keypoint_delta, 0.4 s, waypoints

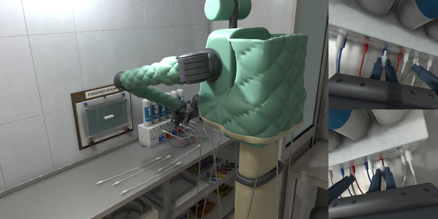R 142 766 1991, -42 89 16, 70 21 68, 12. L 61 766 1911, -14 89 42, 71 -21 68, 12. Base. Camera 880, -1 31 95, 100 4 0

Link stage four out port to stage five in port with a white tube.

R498510499507502508491497492 L501509503493503493509498508 B500500500
